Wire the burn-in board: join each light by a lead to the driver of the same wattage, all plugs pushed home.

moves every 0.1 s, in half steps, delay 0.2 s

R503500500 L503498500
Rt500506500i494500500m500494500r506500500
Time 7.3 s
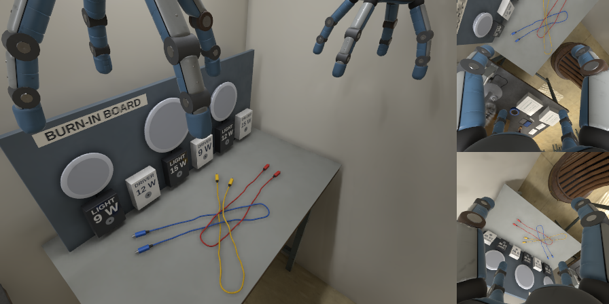C537 R575539389500600500427500432196t500390679i609500679m500609679r391500679e560502292 L475528319500600500573500568196t500610679i610500679m500390679r390500679e475494222

R502504501500502500500t500512500i489500500m500489500r511500500
R496508502500504503500t500511500i489500500m500489500r511500500 L506498499
R492514504500506503500t500508500i489500500m500489500r511500500
R489518504500510503500t500505500i489500500m500489500r511500500
R482524506501512506500t500505500i489500500m500489500r511500500
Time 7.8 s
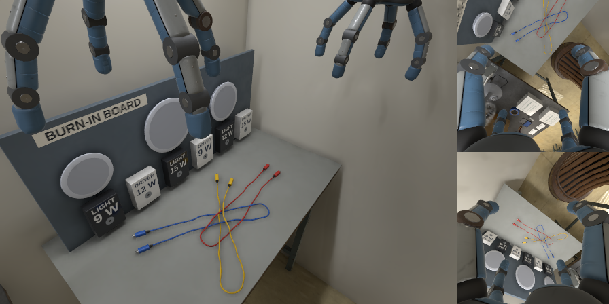C537 R574540389499600500425499434176t500402679i598500679m500598679r402500679e560504292 L475528319500600500573500568196t500610679i610500679m500390679r390500679e475494222

R478530505501512506500t500506500i489500500m500489500r511500500
R477534507501514506500t500507500i489500500m500489500r511500500
R474534507502516507500t500508500i489500500m500489500r511500500e496514499
R474534507502516507500t500508500i489500500m500489500r511500500e504494488
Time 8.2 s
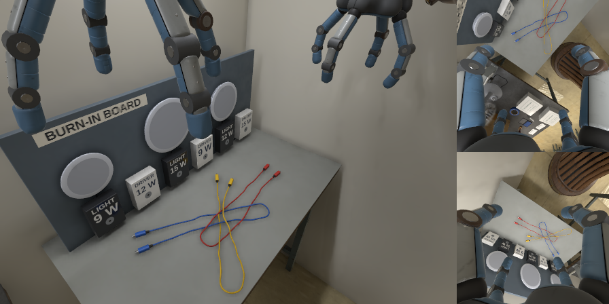C537 R569546391496600501420497441155t500410679i584500679m500584679r416500679e558509293 L475528319500600500573500568196t500610679i610500679m500390679r390500679e475494222

R474532507502516507500t500509500i489500500m500489500r511500500e503496490
R474534507502516507500t500509500i489500500m500489500r511500500e495514496
R474534507502516507500t500509500i488500500m500488500r512500500
R474534507502516507500t500509500i488500500m500488500r512500500
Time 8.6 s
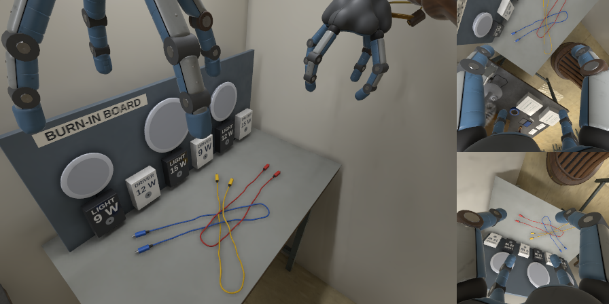C537 R562554393492600502413494451131t500421679i571500679m500571679r429500679e558509290 L475528319500600500573500568196t500610679i610500679m500390679r390500679e475493222

R474534507502516507500t500510500i488500500m500488500r512500500
R474534507503514505500t500511500i487500500m500487500r513500500
R474534507503514505500t500512500i487500500m500487500r513500500
R474534507502516507500t500512500i487500500m500487500r513500500
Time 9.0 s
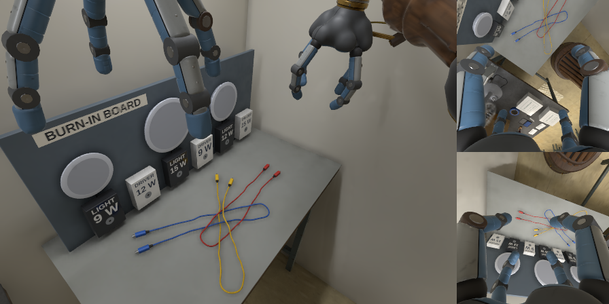C537 R555562394488599505408491462104t500433679i557500679m500557679r443500679e556516290 L475528319500600500573500568196t500610679i610500679m500390679r390500679e475494222

R474536507502516507500t500513500i487500500m500487500r513500500
R474536507503516505500t500513499i487500499m500487499r513500499e495526493
R474534507503516505500t500513499i486500499m500486499r514500499
R472532506505516507500t500513500i488500500m500488500r512500500
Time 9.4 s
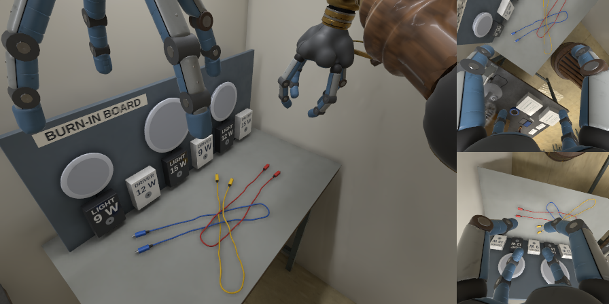C537 R548570396485599508404488474073t500449679i541500679m500541679r459500679e554522289 L475528319500600500573500568196t500610679i610500679m500390679r390500679e475494222

R474534507505516507500t500512500i495500500m500495500r505500500
R474534507503516505500t500512500i496500500m500496500r504500500
R474534507503516505500t500501500i497500499m500497499r503500499
R474536507503516505500t500505497i487500495m500487495r513500495
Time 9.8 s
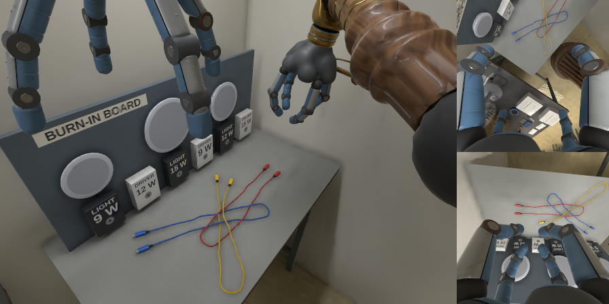C537 R542578398483598513402485485045t500465679i529500679m500529679r471500679e553529287 L475528319500600500573500568196t500610679i610500679m500390679r390500679e475494222

R474534507506516505500t500503500i499500500m500499500r501500500e498530493
R472534506506514505500e497540490
R472534506503514505500e495554496
R474534507503516505500t500502499i497500499m500497499r503500499e497548498
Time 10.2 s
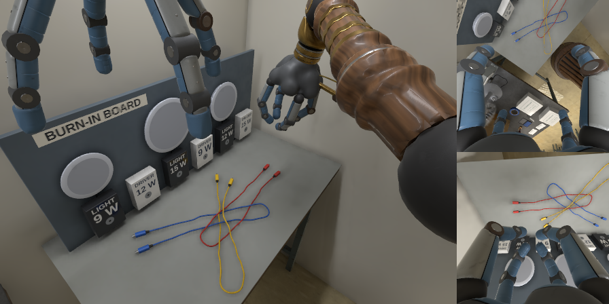C537 R535586400482597518402482497033t500471678i523500677m500523677r477500677e553536285 L475528319500600500573500568196t500610679i610500679m500390679r390500679e475493222

R474534507506516505500t500509495i486500493m500486493r514500493e500536497
R472534506506516505500t500502500i501500500m500501500r499500500e501532493
R474534507505516504500t500499502
R474534507505516504500i509500504m500509504r491500504
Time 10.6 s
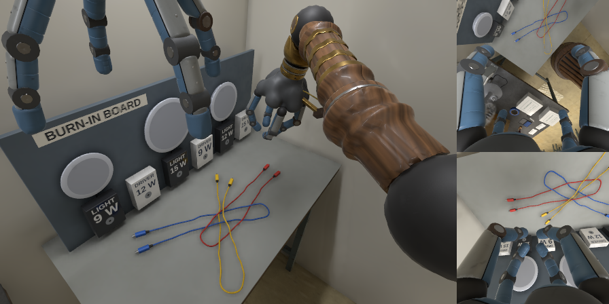C537 R528594402482595523403479508022t500476676i518500675m500518675r482500675e553545283 L475528319500600500573500568196t500610679i610500679m500390679r390500679e475494222

R474536507506516505500
R471534508506514505500
R472534506505514504500
R474534507505516504500e502530501
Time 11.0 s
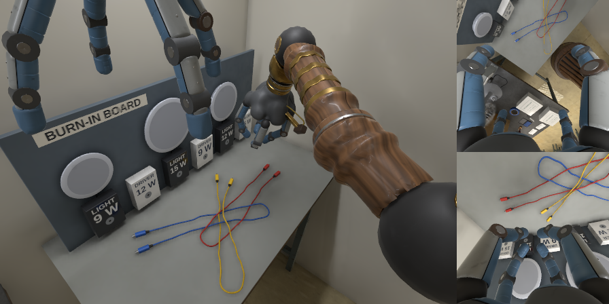C537 R521602404482594529405476519034t500473679i526500679m500526679r474500679e553552282 L475528319500600500573500568196t500610679i610500679m500390679r390500679e475493222

R472534506506516505500e502526501
R472534506506516505500
R472534506506516502500
R472534506506516502500
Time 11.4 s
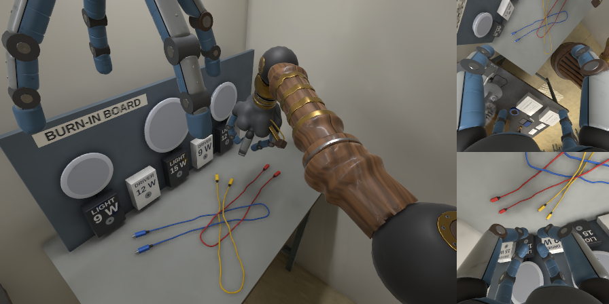C537 R514610406484593534408473530034t500473679i526500679m500526679r474500679e554558282 L475528319500600500573500568196t500610679i610500679m500390679r390500679e475493222

R472534506506514502500
R473534509506514502500
R473534509506516502500e503526510
R472534506508516503500
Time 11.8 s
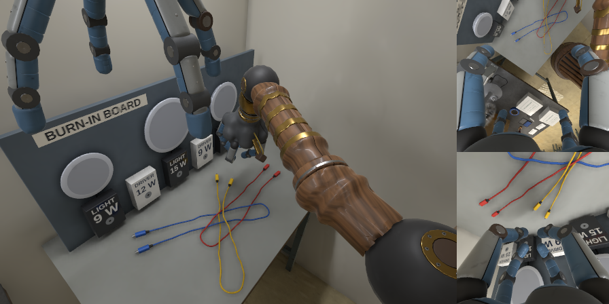C537 R508618407488591540413471540034t500473679i526500679m500526679r474500679e554566283 L475528319500600500573500568196t500610679i610500679m500390679r390500679e475493222

R472534506506514505500
R473534509506514502500
R474530507506514502500
R475530506506514502500
